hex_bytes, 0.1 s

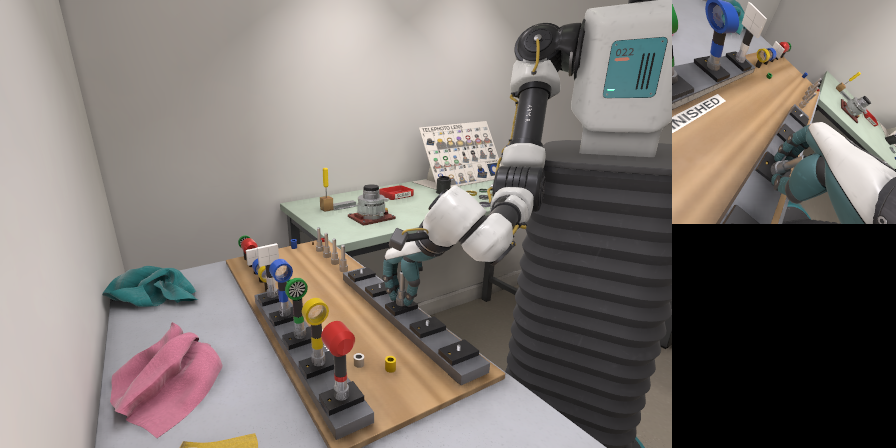R 115 395 673, 0 100 0, -53 0 85, 15, tips 14 30 124, 24 60 126, 5 60 125, -10 42 56, -22 42 51. Base. Camera 459, -1 34 94, 100 4 0

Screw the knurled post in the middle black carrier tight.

8098007FF8017FF584C6E8007DC801804828802800827800800800800800800800800800800
